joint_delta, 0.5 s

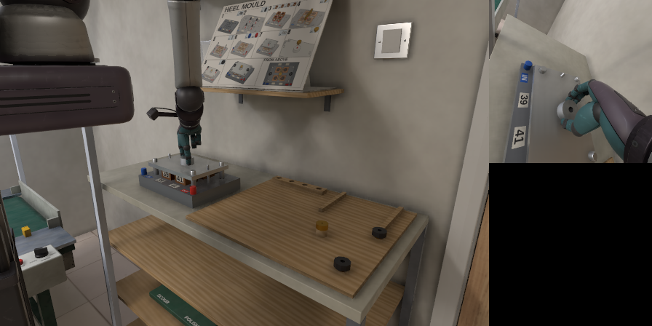R joints -25 64 9 104 -40 -24 -3, 426 328 101, 7 0 -100, 33 94 2, 34, tips 15 23 124, 23 71 125, 5 71 126, -10 43 56, -22 42 51. Torso joints 874. Base. Camera -9 -557 380, 58 76 -29, 80 -60 -1

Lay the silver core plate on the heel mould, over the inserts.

R499503500498500500500517t500488500i500511500m500511500r500499502l501499501 B500500500
